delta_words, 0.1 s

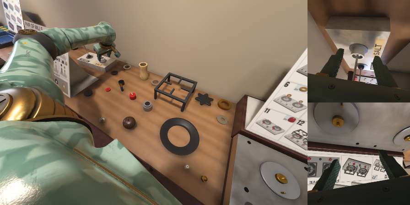R 515 283 -56, -2 80 61, -100 0 -3, 79. L -325 351 682, -45 79 40, -66 0 -75, 59. Base. Head 41 50. Camera 431, 0 77 64, 100 0 0

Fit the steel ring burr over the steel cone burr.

R right 0 L right 20 up 10 near 20 tipnear 1 cw 3 open 1
